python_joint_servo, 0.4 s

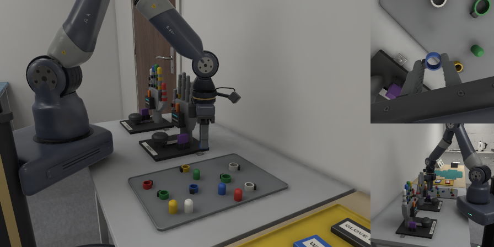R joints 64 39 98 0 42 -4, 241 -370 76, 0 0 -100, -87 -50 0, 31. Torso joints 472. Base. Camera -424 -663 362, 84 45 -30, 47 -88 0
arm.servo_j([1.115, 0.685, 1.719, -0.001, 0.735, -0.061])
arm.gripper.move(0.031)
torso.move(0.472)
base.move(0.000, 0.000, 0.000)

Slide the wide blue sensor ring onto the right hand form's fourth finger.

arm.servo_j([1.037, 0.489, 1.763, 0.005, 0.886, -0.576])
arm.gripper.move(0.025)
